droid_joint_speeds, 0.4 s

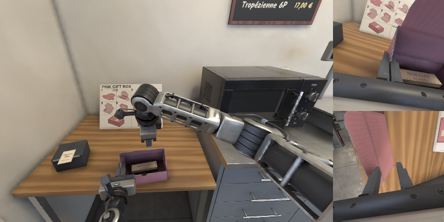R joints 77 17 -69 86 56 -97 -26, 545 -51 194, 37 -2 -93, 93 -5 37, 34. L joints 10 8 -39 92 -66 -36 79, 551 63 74, 100 -6 -5, -6 -100 0, 1. Torso joints 418. Base. Camera 129 -21 521, 87 -21 -45, -23 -97 0

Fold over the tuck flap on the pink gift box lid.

[-0.04, 0.01, -0.02, 0.07, -0.03, -0.01, 0.08, 0.69, 0.00, 0.00, 0.00, 0.00, 0.00, 0.00, 0.00, 1.00, 0.000, 0.000, 0.000, 0.000]
